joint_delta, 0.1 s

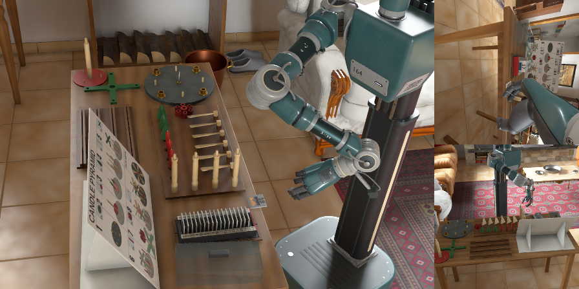R joints 76 -10 -124 108 56 -115 108, 313 32 49, -4 -69 -73, 99 5 -10, 46, tips 15 17 124, 24 79 126, 6 76 125, -10 40 66, -22 39 60. Torso joints 704. Base. Camera 1256 806 1155, -49 -61 -63, -80 59 5

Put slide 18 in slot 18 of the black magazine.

R493494486494463506328484t500509500i500488500m500495500r500500500l500500500
